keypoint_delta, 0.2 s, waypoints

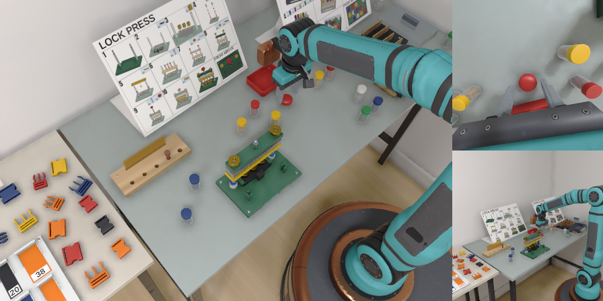R 188 909 781, 0 100 0, -81 0 -59, 53. Camera 949, 0 84 54, 100 0 0

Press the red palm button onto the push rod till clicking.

R500519500
